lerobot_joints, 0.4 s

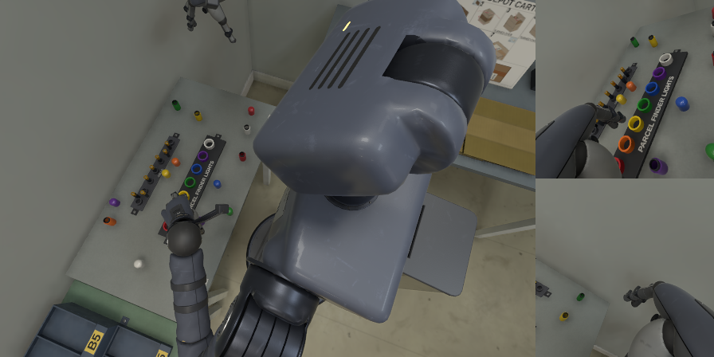R joints -13 122 15 123 88 -46 51, 483 -318 1251, -1 0 -100, 100 2 -1, 96, tips 15 -12 123, 24 105 124, 6 106 125, -10 40 66, -21 39 60. L joints 8 36 -41 135 18 -79 27, 370 96 993, 0 0 -100, -86 50 0, 96, tips 15 12 123, 24 -105 124, 6 -106 125, -10 -40 66, -21 -39 60. Torso joints 855. Base. Camera 96 153 1777, 14 -31 -94, -90 -44 0
{"right_j1.pos": -13.2, "right_j2.pos": 122.5, "right_j3.pos": 15.1, "right_j4.pos": 122.8, "right_j5.pos": 88.2, "right_j6.pos": -46.0, "right_j7.pos": 50.8, "right_grip.pos": 100, "right_thumb_x.pos": 15.0, "right_thumb_y.pos": -12.3, "right_thumb_z.pos": 123.0, "right_index_x.pos": 24.0, "right_index_y.pos": 105.4, "right_index_z.pos": 124.4, "right_middle_x.pos": 6.1, "right_middle_y.pos": 106.3, "right_middle_z.pos": 125.3, "right_ring_x.pos": -9.9, "right_ring_y.pos": 40.0, "right_ring_z.pos": 66.2, "right_little_x.pos": -21.1, "right_little_y.pos": 39.2, "right_little_z.pos": 59.6, "left_j1.pos": 8.4, "left_j2.pos": 35.7, "left_j3.pos": -41.1, "left_j4.pos": 135.1, "left_j5.pos": 18.3, "left_j6.pos": -79.2, "left_j7.pos": 26.8, "left_grip.pos": 100, "left_thumb_x.pos": 15.1, "left_thumb_y.pos": 12.3, "left_thumb_z.pos": 123.0, "left_index_x.pos": 24.0, "left_index_y.pos": -105.4, "left_index_z.pos": 124.3, "left_middle_x.pos": 5.9, "left_middle_y.pos": -106.2, "left_middle_z.pos": 125.3, "left_ring_x.pos": -9.9, "left_ring_y.pos": -39.9, "left_ring_z.pos": 66.5, "left_little_x.pos": -21.4, "left_little_y.pos": -39.0, "left_little_z.pos": 59.9, "t1.pos": 855.1, "forward.pos": 0.0, "left.pos": 0.0, "turn_left.pos": 0.0}

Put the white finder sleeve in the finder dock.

{"right_j1.pos": -13.7, "right_j2.pos": 108.7, "right_j3.pos": 12.3, "right_j4.pos": 124.9, "right_j5.pos": 78.3, "right_j6.pos": -49.7, "right_j7.pos": 44.6, "right_grip.pos": 100, "right_thumb_x.pos": 14.9, "right_thumb_y.pos": -12.0, "right_thumb_z.pos": 123.1, "right_index_x.pos": 24.1, "right_index_y.pos": 105.4, "right_index_z.pos": 124.3, "right_middle_x.pos": 5.9, "right_middle_y.pos": 106.3, "right_middle_z.pos": 125.3, "right_ring_x.pos": -9.9, "right_ring_y.pos": 40.0, "right_ring_z.pos": 65.9, "right_little_x.pos": -20.8, "right_little_y.pos": 39.2, "right_little_z.pos": 59.6, "left_j1.pos": 8.5, "left_j2.pos": 35.6, "left_j3.pos": -41.1, "left_j4.pos": 135.2, "left_j5.pos": 18.3, "left_j6.pos": -79.4, "left_j7.pos": 26.8, "left_grip.pos": 100, "left_thumb_x.pos": 15.1, "left_thumb_y.pos": 12.0, "left_thumb_z.pos": 123.1, "left_index_x.pos": 24.0, "left_index_y.pos": -105.4, "left_index_z.pos": 124.3, "left_middle_x.pos": 6.0, "left_middle_y.pos": -106.2, "left_middle_z.pos": 125.3, "left_ring_x.pos": -9.9, "left_ring_y.pos": -40.0, "left_ring_z.pos": 66.3, "left_little_x.pos": -21.1, "left_little_y.pos": -38.9, "left_little_z.pos": 60.5, "t1.pos": 854.7, "forward.pos": 0.0, "left.pos": 0.0, "turn_left.pos": 0.0}
